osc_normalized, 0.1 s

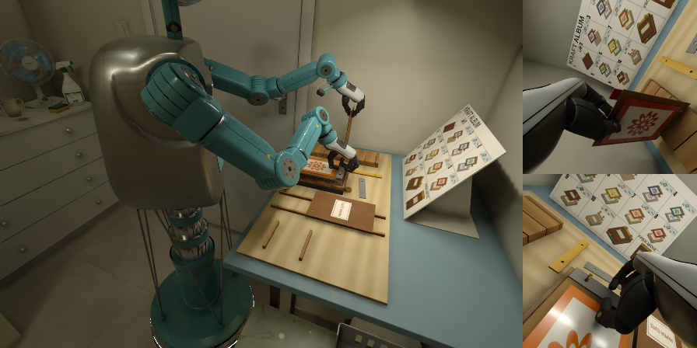R 565 -48 59, 7 8 -99, 80 -60 1, 8, tips 17 30 107, 18 63 108, 6 45 63. L 681 142 203, 26 33 -91, -80 59 -2, 0, tips 14 -41 124, 20 -53 125, 1 -53 125. Base. Camera 111 -770 540, 18 83 -52, 98 -22 -1

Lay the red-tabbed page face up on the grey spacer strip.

[0.000, 0.000, 0.000, 0.000, 0.000, 0.000, 1.00, -0.001, -0.005, 0.006, 0.000, 0.006, 0.006, 0.000, 0.000, 0.000, 0.000, 0.000, 0.000, 0.000, 0.000, 0.000, 0.99, 0.000, 0.000, 0.000, 0.000, 0.000, 0.000, 0.000, 0.000, 0.000, 0.000, 0.000, 0.000]
